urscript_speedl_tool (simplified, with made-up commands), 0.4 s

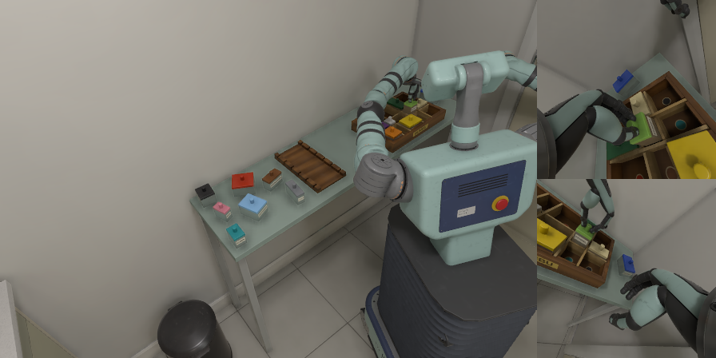R 683 836 1253, 0 100 0, -20 0 98, 36, tips 12 15 104, 20 63 105, 5 63 105. L 490 871 1343, -2 100 -4, -60 -5 -80, 7, tips 12 -28 104, 19 -48 105, 5 -49 105. Base. Camera 978, -9 68 73, 99 13 0

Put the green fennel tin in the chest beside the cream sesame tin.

right: speedl(in_tool([0.000, 0.000, 0.000, 0.00, 0.00, 0.00]), a=5)
right: rq_move(141)
right: set_thumb([0.000, 0.000, 0.000])
right: set_index([0.000, 0.000, 0.000])
right: set_middle([0.000, 0.000, 0.000])
left: speedl(in_tool([0.002, 0.000, 0.046, -0.02, -0.01, 0.00]), a=5)
left: rq_move(255)
left: set_thumb([-0.004, -0.002, 0.000])
left: set_index([0.000, 0.000, 0.000])
left: set_middle([0.000, 0.000, 0.000])
set_base([0.000, 0.000, 0.000])
